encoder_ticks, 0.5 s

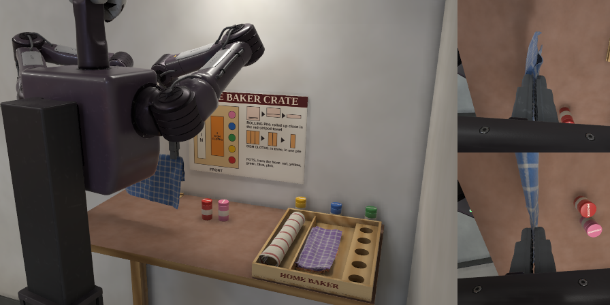R joints 118 7 -106 103 -71 25 95, 395 40 264, -1 0 -100, 100 2 -1, 2. L joints 131 54 -123 126 -78 19 68, 389 233 264, 0 0 -100, 100 2 0, 2. Torso joints 830. Base. Camera -700 -796 672, 83 48 -28, 50 -87 0
3393,2128,841,3224,1238,2328,3130,2,3536,2665,647,3482,1159,2264,2824,2,830,0,0,2048

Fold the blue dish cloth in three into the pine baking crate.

3393,2127,842,3226,1238,2327,3134,3,3538,2667,648,3485,1158,2264,2825,3,830,37,-67,1877
